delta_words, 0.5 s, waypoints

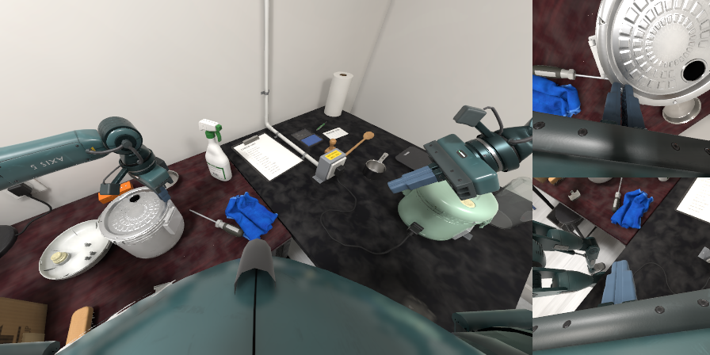R 273 287 239, -70 71 8, 12 1 99, 0. L -298 417 310, 0 100 1, -86 -1 51, 4. Base. Head -2 47. Camera 582, 0 74 68, 100 0 0

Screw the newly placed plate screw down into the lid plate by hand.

R right 0 open 3 L left 2 cw 3 open 15 B500500500
